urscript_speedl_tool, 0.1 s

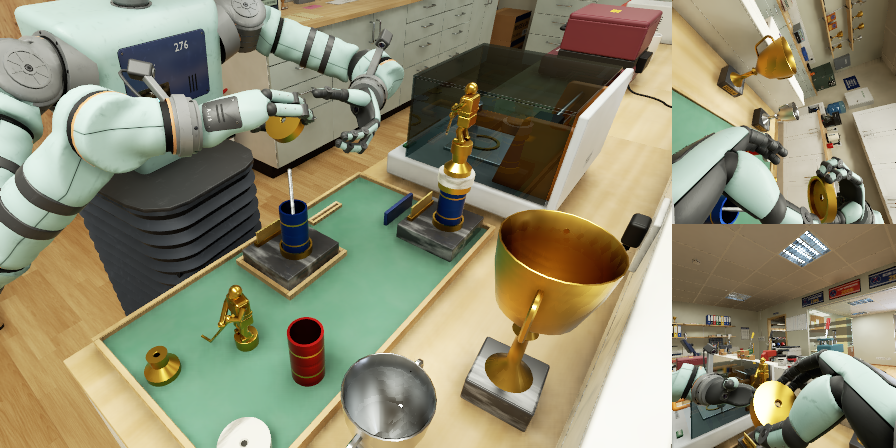R -69 213 506, 45 50 74, 87 -41 -26, 47, tips 13 9 105, 18 68 105, 3 69 105. L -6 230 558, -73 -26 -63, -45 -52 73, 68, tips 12 1 105, 18 -79 106, 3 -80 106. Camera 1351, 0 60 80, 100 1 0

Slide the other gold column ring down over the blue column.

speedl(in_tool([-0.024, -0.022, 0.046, 0.42, -0.56, 0.05]), a=5) # right
rq_move(154) # right
set_thumb([-0.005, -0.029, 0.010]) # right
set_index([0.001, 0.019, 0.009]) # right
set_middle([-0.005, 0.017, 0.011]) # right
speedl(in_tool([0.036, -0.001, -0.041, 0.17, -0.66, 0.19]), a=5) # left
rq_move(40) # left
set_thumb([0.000, 0.000, 0.000]) # left
set_index([0.000, 0.000, 0.000]) # left
set_middle([0.000, 0.000, 0.000]) # left
